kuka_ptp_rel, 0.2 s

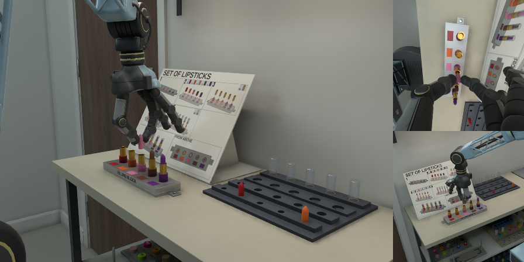R joints -20 7 12 110 -5 60 36, 538 269 117, 7 -1 -100, 100 -4 7, 8, tips 0 -17 176, 30 105 171, 0 14 179, -30 106 171. Torso joints 249. Camera -8 -517 327, 67 71 -21, 73 -69 0

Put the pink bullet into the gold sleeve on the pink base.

PTP_REL {A1 -0.03, A2 -0.04, A3 0.02, A4 0.15, A5 -0.01, A6 -0.12, A7 0.06}
GRIP(0.0)
